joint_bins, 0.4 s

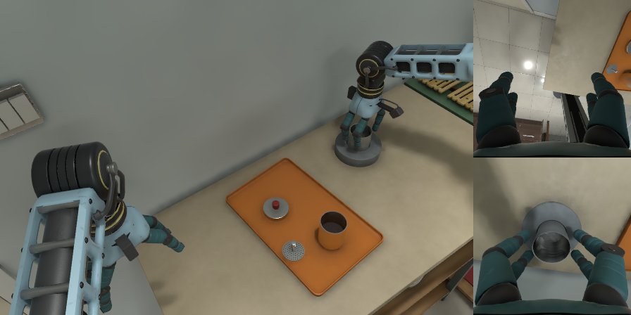R joints 104 52 -123 66 -73 73 99, 556 -416 77, 0 0 -100, 0 100 0, 62, tips 18 -39 131, 19 39 131, -19 39 131, -19 -39 131. L joints 119 40 -107 77 -69 97 -55, 537 238 276, 0 0 -100, 0 -100 0, 112, tips 19 66 131, 19 -66 131, -19 -66 131, -19 66 131. Torso joints 678. Camera 205 260 791, 55 -40 -74, -67 -73 -10

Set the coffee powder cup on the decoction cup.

152 137 131 174 121 143 165 140 128 128 128 128 128 128 128 128 128 128 128 128 128 128 128 128 128 128 128 255 128 128 128 128 128 128 128 128 128 128 128 128 128
